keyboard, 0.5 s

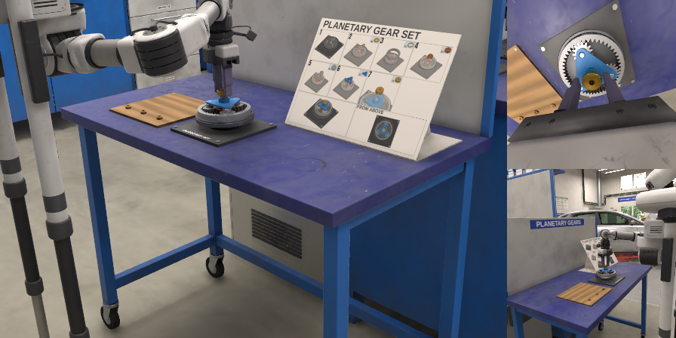R -95 440 1681, 1 100 0, 51 -1 -86, 42. Base. Camera 549, -1 37 93, 100 4 0

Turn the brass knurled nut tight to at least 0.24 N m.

> q2 x18
